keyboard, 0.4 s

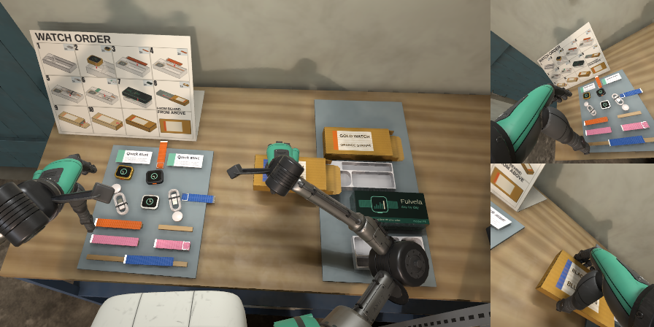R 58 826 414, 1 100 1, 5 -1 100, 86, tips 15 -3 124, 21 98 125, 4 98 126, -13 97 121, -28 95 107. L -303 612 259, 0 100 0, 21 0 -98, 96, tips 15 12 123, 21 -106 124, 4 -106 125, -13 -107 122, -28 -104 102. Base. Camera 907, -2 88 47, 100 2 0

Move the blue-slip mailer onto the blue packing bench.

R> a62 r1 s68 x15
